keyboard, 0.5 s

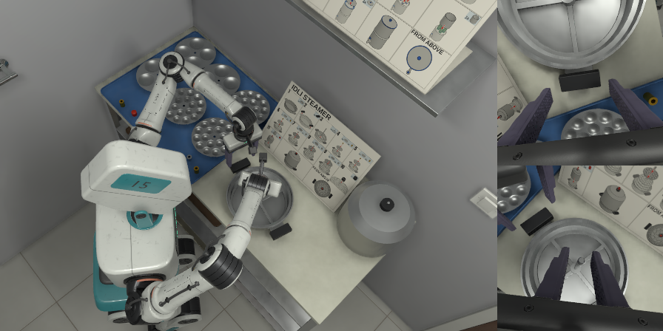R 136 1381 666, 16 86 48, 95 0 -31, 34. L 61 1441 790, 0 100 1, -87 0 -50, 88. Base. Camera 2394, 5 88 46, 100 -6 0

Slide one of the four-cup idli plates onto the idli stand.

R> a7 r18 s24 z4 L> x40
